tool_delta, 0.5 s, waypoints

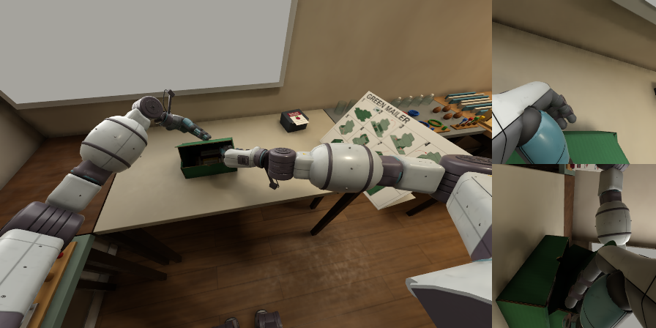R -59 491 479, -26 46 85, -97 -14 -21, 9, tips 21 35 152, 29 63 153, 6 66 153. L -188 511 590, 83 49 -26, 15 -65 -75, 80, tips 22 -7 153, 30 -108 155, 6 -108 155. Base. Head -10 50. Camera 618, 0 77 64, 100 0 0

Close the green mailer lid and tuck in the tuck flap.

R421471430527520542505t500504501i500510501m500508502 L500501500500500500501t500501500i500501500m500501500 B500500500
